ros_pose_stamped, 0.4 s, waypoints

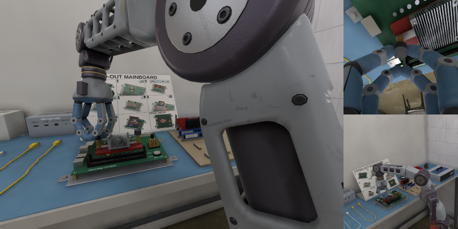R 706 250 80, -19 8 -98, -41 -91 0, 14, tips 18 -15 146, 18 15 146, -18 5 145, -18 -4 146. Base. Head -19 12. Camera 305 160 214, 92 -32 -22, -32 -95 0
pose: {position: {x: 0.7057, y: 0.2502, z: 0.0800}, orientation: {x: -0.972, y: 0.210, z: 0.103, w: 0.020}}
gripper: {position: 0.0141}
thumb: {thumb_x: 0.0182, thumb_y: -0.0147, thumb_z: 0.1456}
index: {index_x: 0.0184, index_y: 0.0154, index_z: 0.1455}
middle: {middle_x: -0.0184, middle_y: 0.0049, middle_z: 0.1452}
ring: {ring_x: -0.0184, ring_y: -0.0039, ring_z: 0.1460}
base: {forward: 0.0000, left: 0.0000, turn_left: 0.000}
head: {pan: -0.329, tilt: 0.217}

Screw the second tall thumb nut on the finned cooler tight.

pose: {position: {x: 0.7088, y: 0.2550, z: 0.0811}, orientation: {x: -0.924, y: 0.368, z: 0.095, w: 0.036}}
gripper: {position: 0.0000}
thumb: {thumb_x: 0.0190, thumb_y: 0.0176, thumb_z: 0.1253}
index: {index_x: 0.0194, index_y: -0.0307, index_z: 0.1125}
middle: {middle_x: -0.0184, middle_y: -0.0379, middle_z: 0.1094}
ring: {ring_x: -0.0184, ring_y: 0.0406, ring_z: 0.1067}
base: {forward: 0.0000, left: 0.0001, turn_left: 0.000}
head: {pan: -0.329, tilt: 0.218}
